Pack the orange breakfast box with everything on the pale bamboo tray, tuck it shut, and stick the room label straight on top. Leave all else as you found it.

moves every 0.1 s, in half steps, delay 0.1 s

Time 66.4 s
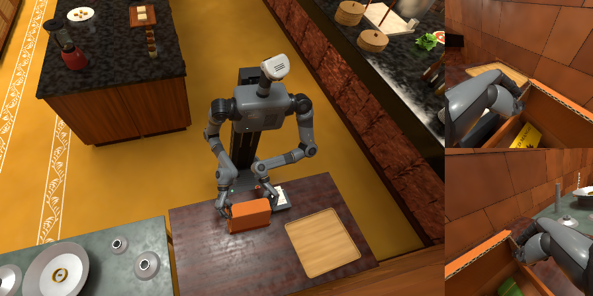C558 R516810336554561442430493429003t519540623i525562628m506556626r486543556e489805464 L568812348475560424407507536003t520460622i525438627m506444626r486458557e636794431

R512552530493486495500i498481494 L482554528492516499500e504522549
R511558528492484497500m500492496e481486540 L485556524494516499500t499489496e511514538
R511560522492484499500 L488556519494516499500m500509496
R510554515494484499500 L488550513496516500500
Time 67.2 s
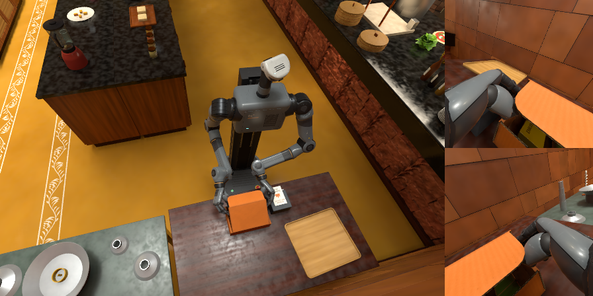C558 R514823345560553440436485424005t518537624i525563628m506554625r486543556e489801480 L567825357470553421411514543006t517463623i525436627m506444626r486458557e637799443

R512510497t500510497i499485496m500496498 L491508495502508500500i499517495
R510508497t500503499i500495499m500499499 L495506495t501489497i499516496m500506497
R508508497t500499500i500501500m500501500 L498506498t501490497m500505498e505502511
R506506497t500499500i500501500m500501500 Lt500491497i499515496e503502512
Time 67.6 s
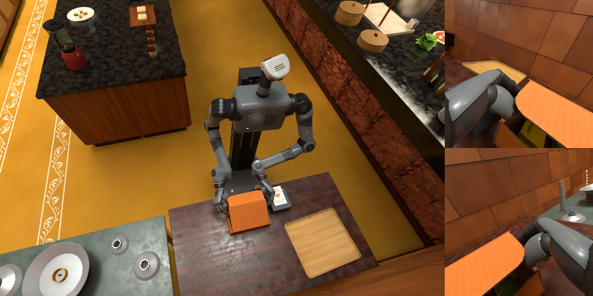C558 R514823345560553440437486424007t518536624i525565628m506554624r486543556e489801480 L567825357470553421411514543006t518463623i525436627m506445625r486458557e638799443

R502504496t500498500i500501500m500502500 Li499514496
R500502496t500498500i500501499m500503500 Li499513496m500504498
R499502496t500494500i500504499m500507500r500499502
R499502496t499489499i501510497m500511500r500499505 Lt501491498m500503499
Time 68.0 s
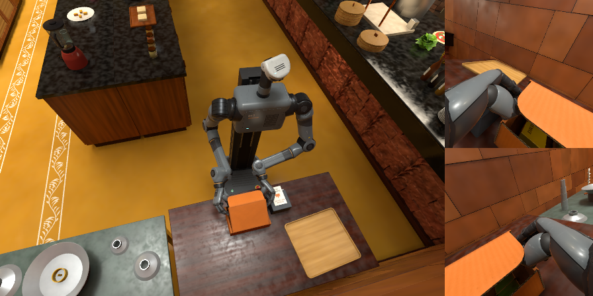C558 R514823345561554442438486423012t518534624i525567628m506557624r486543556e486801480 L568826357469553421411514544006t518464623i525437627m506445625r486458557e638799445

R496500498500498500500t499485500i501512496m500515500r500499505
R492498503500496500500t499483500i502515495m500518500r500499505
R484494512500490500500t499482500i501512499m500518500r500499505
R471484525500480500500t499482500i501511501m500518500r500499505
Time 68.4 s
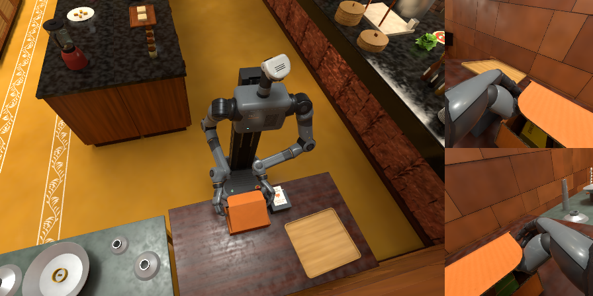C558 R513822346563553444441486420050t517514624i527584623m506578625r487541563e480799480 L567826357469553421411514544006t518464624i525438627m506445625r486458557e638799445

R454476531502470500500t500481500i501512502m500518500
R435470506502464500500t500482499i501514501m500518500
R425466473502464500500t500487499m500513500e342382424
R445464443510470501500t500495500i501506500e372380392
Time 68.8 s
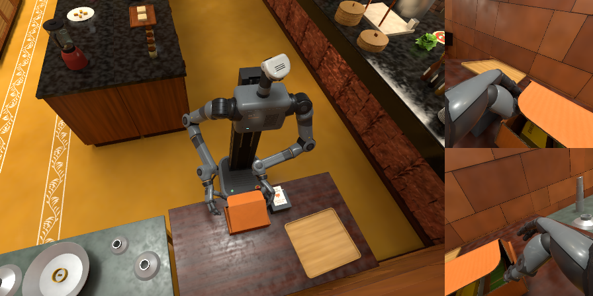C558 R503817349573554459459487410088t517494624i528599625m506598625r487540567e457786477 L567826357469553421412514545006t518464624i525438627m506445625r486458557e638799445

R477468427521478507500t500499500m500503500 L498504498
R506476420527488511500 L500504498
R520480420529494512500 Li499512497m500502499
R524482420531496512500e495420373
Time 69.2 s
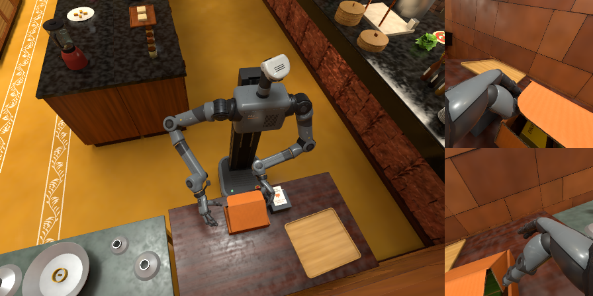C558 R500810332575563480473502404095t517491623i529602625m506602625r487540567e435756443 L567826357468553422412514545006t519464624i525438627m506445625r486458557e638799445

R524482420529496514500e514450389
R533484426531494514500e528486403
R546490437533494514500e539510410
R562496453535492514500
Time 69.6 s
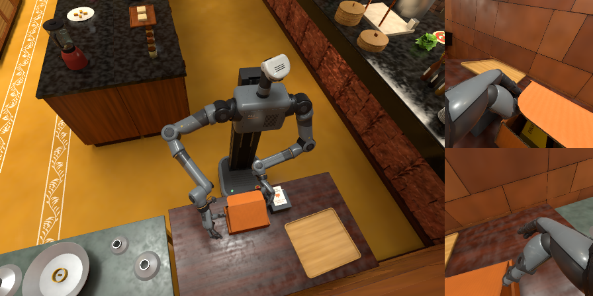C558 R507807316570572498476522406095t517491623i529602625m506602625r487540567e440751421 L567826357468553422412514545006t519464624i525438627m506446625r486458557e638799445

R576508473535492514500
R588516491535492514500
R592524505535494514500
R595528512535494514500
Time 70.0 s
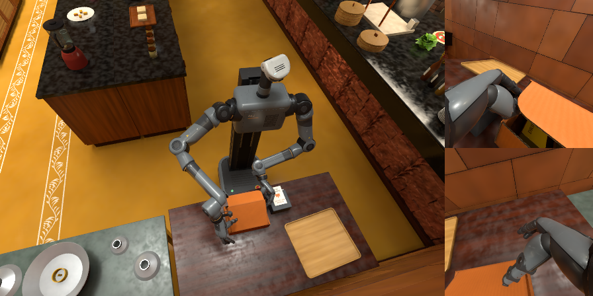C558 R522810314563575519478541412095t517491623i529602625m506602625r487540567e449755408 L567826357468553422412514545006t519464624i525438627m506446625r486458557e638799445

R595530514535494514500
R593532513535494514500
R585534516533494512500
R566536520525494511500
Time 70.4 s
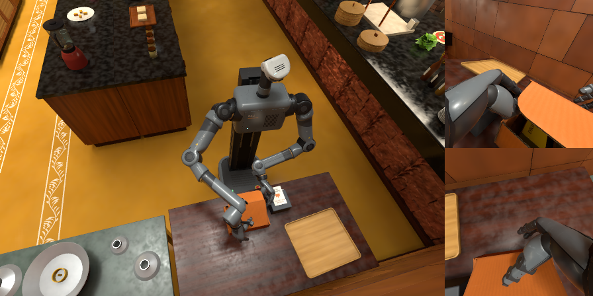C558 R544818318554572544476563426095t517491623i529602625m506602625r487540567e471759391 L567826357468553422412514545006t519464624i525438627m506446625r486458557e638799445

R535538524513496506500e534508486
R509536523e501508504
R498522514
hold
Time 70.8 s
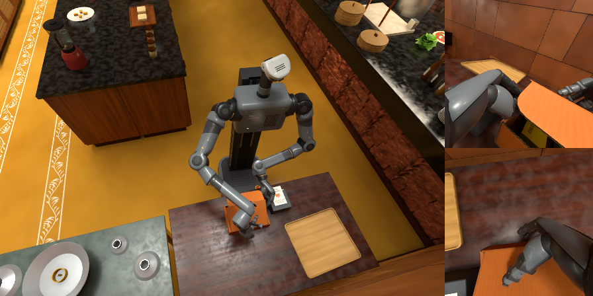C558 R549824323551570549476567430095t517491623i529602625m506602625r487540567e475761389 L567826357468553422412514545005t519464624i525438627m506446625r486458557e638799445

hold
R500500500
hold
R496502501500502500500 Lt500494498i499507498m500501500
